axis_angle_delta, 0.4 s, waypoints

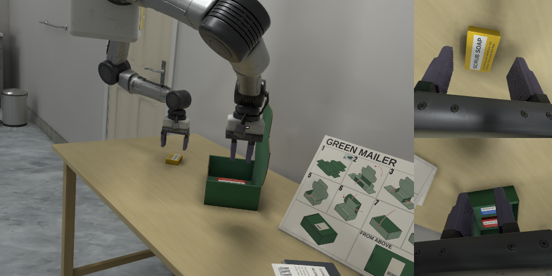R 385 -243 209, 0 0 -100, -99 13 0, 30. L 230 243 76, 0 0 -100, -97 25 0, 73. Base. Camera 159 -1278 542, 12 96 -27, 99 -9 11

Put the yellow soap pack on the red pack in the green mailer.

right position: 0.0 0.0 0.0
left position: 0.8 1.9 -4.2; rotation: 0.06 0.09 0.99 0.5; gripper: 6.7
base: 0.0 0.0 0.0
